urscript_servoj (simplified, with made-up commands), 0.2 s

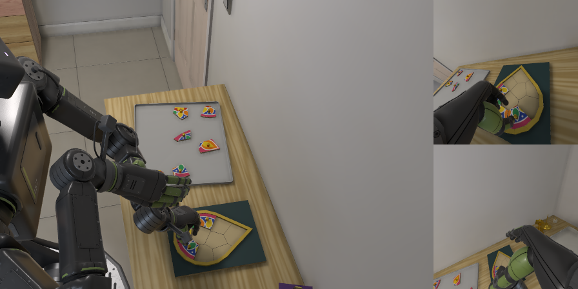R joints 105 48 -69 143 -112 91 -39, 387 -75 449, 33 66 -68, 87 -50 -6, 96, tips 15 -12 123, 21 106 124, 4 106 125, -13 107 122, -28 104 102. L joints 43 1 -72 88 3 -109 115, 463 -29 70, 14 -13 -98, -68 -73 0, 14, tips 15 -27 124, 16 -67 126, 6 -44 74, -10 -41 64, -21 -39 58. Torso joints 395. Base. Camera 390 -673 1264, 12 63 -77, 99 -9 8
right: servoj([1.8246, 0.8382, -1.1987, 2.4927, -1.9572, 1.5897, -0.6759])
right: rq_move(0)
right: set_thumb([0.015, -0.012, 0.123])
right: set_index([0.021, 0.106, 0.124])
right: set_middle([0.004, 0.106, 0.125])
right: set_ring([-0.013, 0.107, 0.122])
right: set_little([-0.028, 0.104, 0.102])
left: servoj([0.7572, 0.0217, -1.2571, 1.5378, 0.0560, -1.8997, 2.0156])
left: rq_move(218)
left: set_thumb([0.015, -0.027, 0.124])
left: set_index([0.016, -0.067, 0.126])
left: set_middle([0.006, -0.044, 0.074])
left: set_ring([-0.010, -0.041, 0.064])
left: set_little([-0.021, -0.039, 0.058])
set_torso([0.395])
set_base([0.000, 0.000, 0.0000])

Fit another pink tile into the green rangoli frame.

right: servoj([1.8243, 0.8367, -1.1997, 2.4930, -1.9584, 1.5905, -0.6747])
left: servoj([0.7896, 0.1318, -1.2288, 1.6932, 0.1041, -1.9347, 1.9787])
left: rq_move(217)
left: set_thumb([0.015, -0.026, 0.124])
left: set_ring([-0.010, -0.041, 0.066])
left: set_little([-0.021, -0.039, 0.059])
